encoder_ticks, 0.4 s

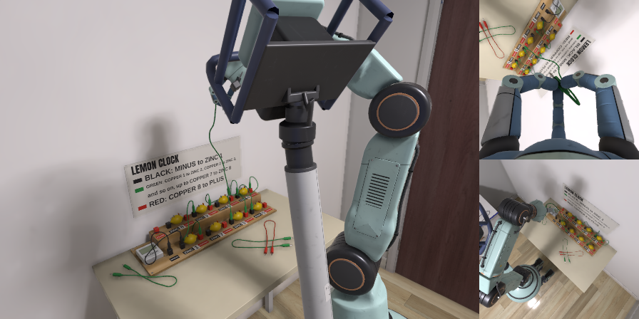R joints -16 -24 79 -4 78 1, 352 71 572, 59 13 -80, 78 19 60, 7, tips 0 -11 130, 12 5 132, -11 4 132. Torso joints 195. Base. Camera -300 563 697, 72 -60 -34, -65 -76 -4
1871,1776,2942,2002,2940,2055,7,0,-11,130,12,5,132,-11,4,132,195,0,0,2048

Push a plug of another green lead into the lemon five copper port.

1865,1849,2737,2000,3073,2052,0,0,-12,132,-4,2,120,5,1,121,195,0,0,2048
